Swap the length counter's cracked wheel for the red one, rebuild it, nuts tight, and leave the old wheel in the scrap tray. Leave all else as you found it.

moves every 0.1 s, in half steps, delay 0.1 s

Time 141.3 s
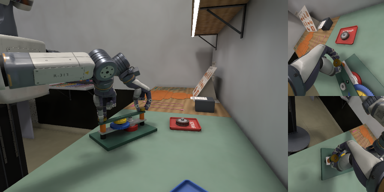C512 R458553392499600501479499598026t516526625i525566626m506568626r490540566l478539559e404508317 L495553426501600500420500440026t516475624i524435626m507433626r490460566l479461559e448511490

Rt501518495i498490497m500491497 L498500498500502502500t500497499i499503499m500504498
R500500500500528498500r500500497 L498500498500530502500t500490498i499505498m499508497r500499498l500499498
R500500500498574498500r500500497l501501498e459480457 L498500500500574502500t501483496i498508497m499510497r500500497l501500497
R500500500500598500500l501501498e451462449 L496500500500598500500i499509497m499510497l501500497e489492592
R500498500500598500500r500500497l500500498 L496500502500598500500m500510497r500500497l501500498
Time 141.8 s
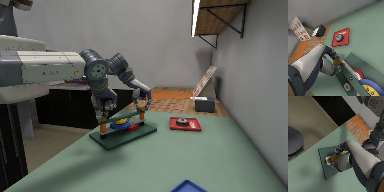C512 R457554392500600499510501599023t515528624i524564625m506567625r490540562l479540556e401507313 L494554426500600500405500468023t517472624i524436625m506434625r490460564l479461557e447510496

R502500500500588500500r500500497l500500498 L498500500498590500500t499486496r500500497l500500498
R502500500500584498500 L498500500498584500500t498486496l500500498
R500500500500582498500r500501497l500501498e492462494 L498500502498582500500r500500497l500500498e482496559
R500500500500580500500 L498500502500582500500
R502500500500582500500 L500500502500584500500r500499497l500499498e487486538
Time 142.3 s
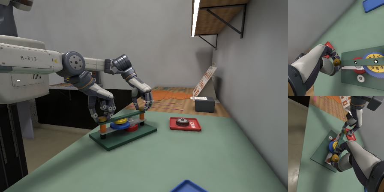C512 R457554392500600499576500565023t515528624i524564625m506567625r490541558l479541553e394497307 L494554426500600500409500542022t516472624i524437625m506434626r490460560l479461554e443510514

R502500500500590500500r500501499l500501499 L500500502500588500500
R502500498500592500500 L500500504498590500500
R502500498500594500500e551498547 L500500504498592502500r499499498l500499499
R502500498500592500500r499501499 L502500504498590502500
R502500498500596500500 L502500502500594500500
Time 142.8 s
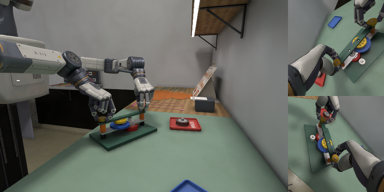C512 R458554393500600500599500485023t515528624i524564625m506567625r490542557l478542551e405496317 L494554426500600501472499596022t516472624i524437625m506434626r490459557l478459552e442510516

R502500498500602500500e562502578 L502500502500602500500t498485496r500498499l500499499
R502498498498586500500t501509498i499495499m500496499 L502500502498588500500t499492498i499504499m500506498r500499500
R500498498498550500500t500501500i500499500m500499500 L502498500498552502500t500499500i500501500m500501500r500501500l500500501
R500496498500498500500t500498500i500502500m500502500r501500500 L502496500500500500500t500502500i500498500m500498500l500501501
R498498498500444500500t500496500i500504500m500504500 L500498500502444500500t499504500i500496500m500496500r500501500e487492548
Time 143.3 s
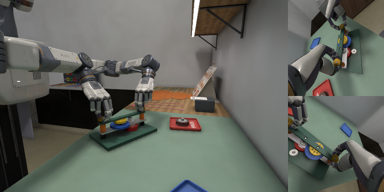C512 R458554393500600500576500435025t515526624i524564626m506567625r490542556l478542551e414497330 L494554427500600500527500596024t517474624i525436625m506434626r490459556l478458552e446513505

R498498498500410500500t500495500i500508500m500506500r500499502l500499501 L500500500500410500500t499506500i500491500m500493500r500500502l500500501
R496498500500402500500t499495500r500499504l501498503 L498500500498404500500t499506500i499491500m500493500r500500504l501502503
R498502500500406500500t500498500l501497504 L500500498498408500500t499503500m500496500r500501503l501501503e485474548
R498502500500408500500r500499506l501499505 L500500496500410500500t499500500i499498500m500500499r500501506l501502504e493484524
R498500498500408500500r500499505e449488453 L500500498500410500500i500501500l501502503e496510506
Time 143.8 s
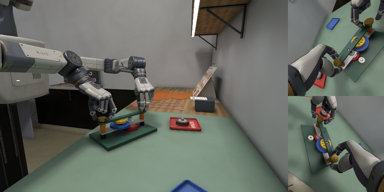C512 R458554392499600500600501503038t515520624i524573626m507573625r490541560l479539555e403496316 L494553427500600500456500590040t516480624i524426625m506426626r490460560l478460555e442509518

R498500498502408500500r500499504l500499503e457480465 L500500498498410500500r500500504l501501503
R500500500502412500500l500500502 L502500500498412500500r500500502
R500500500502416500500r500500502l500500502 L504498498500416500500r500500502
R502500498502420498500 L504500498500418500500l500500501
R502500498504420498500 L502500498500418500500
